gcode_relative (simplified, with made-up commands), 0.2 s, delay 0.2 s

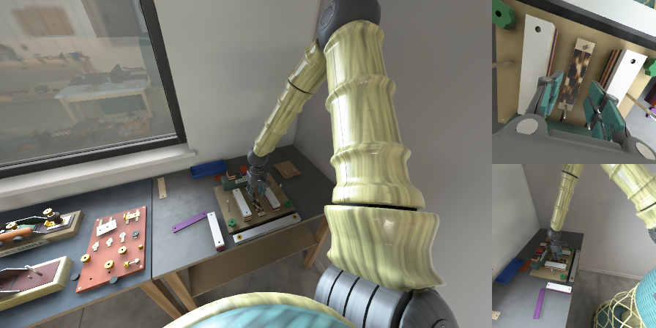R 600 -421 71, 0 1 -100, 21 98 1, 48. Base. Camera 122 -49 757, 65 -43 -63, -55 -83 0

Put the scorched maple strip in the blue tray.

G91 G1 X-0.2 Y0.5 Z-16.5
